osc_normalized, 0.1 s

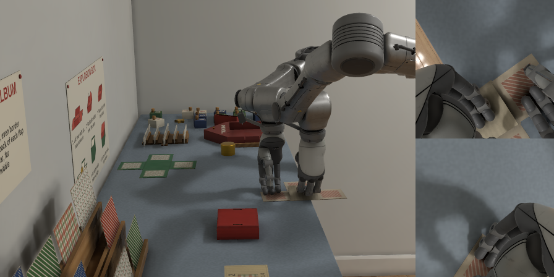R 613 -39 27, -3 64 -77, 3 -77 -64, 21, tips 16 32 134, 25 70 136, 7 68 136, -11 70 131. L 524 -51 37, 3 -71 -71, 4 -71 71, 21, tips 16 -32 134, 25 -69 135, 7 -69 135, -11 -70 131. Base. Camera 737 1537 591, 2 -97 -26, -100 -2 -3

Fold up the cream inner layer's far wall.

[0.000, 0.000, 0.000, 0.000, 0.000, 0.000, 0.42, 0.000, 0.000, 0.000, 0.000, 0.000, 0.000, 0.000, 0.000, 0.000, 0.000, 0.000, 0.000, 0.001, 0.000, -0.008, 0.000, 0.000, 0.000, 0.59, 0.000, 0.000, 0.000, 0.000, 0.000, 0.000, 0.000, 0.000, 0.000, 0.000, 0.000, 0.000, 0.000, 0.000, 0.000]
